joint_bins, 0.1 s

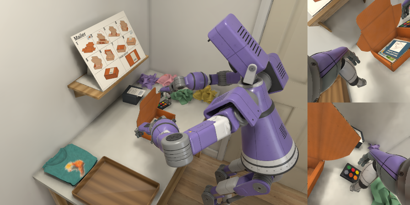R joints 73 29 -63 87 22 -74 63, 596 -118 840, 1 0 -100, 99 -17 1, 74, tips 15 2 125, 21 91 126, 4 91 125, -13 92 122. L joints -28 103 23 131 29 -42 78, 436 286 923, 9 -1 -100, -99 8 -9, 59, tips 15 -10 125, 21 -84 126, 4 -84 125, -12 -85 122. Torso joints 452. Base. Camera -99 953 1875, 46 -62 -64, -80 -60 1

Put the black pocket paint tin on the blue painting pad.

127 126 127 122 126 133 127 197 128 128 128 128 128 128 128 128 128 128 128 128 128 128 128 128 128 128 128 159 128 128 128 128 128 128 128 128 128 128 128 128 128 128 128 128
